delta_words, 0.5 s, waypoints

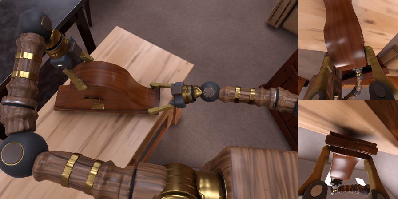R 0 786 379, -94 34 6, -6 1 -100, 94. L -214 618 390, 31 95 -3, 9 1 100, 90. Camera 1648, -2 90 43, 100 2 0

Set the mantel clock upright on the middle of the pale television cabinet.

R left 10 up 32 near 37 tipnear 1 close 9 L left 10 up 38 near 37 tipaway 0 close 10
